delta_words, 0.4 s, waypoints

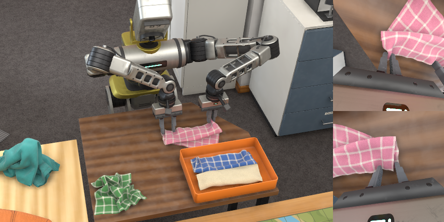R 36 1349 1374, 6 98 -20, -96 0 -29, 35. L 212 1330 1419, -1 100 0, -96 -1 -27, 9. Base. Camera 2164, 1 67 74, 100 -2 0

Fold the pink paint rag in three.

R left 1 up 4 tipaway 1 open 1 L up 1 close 1 B500500500
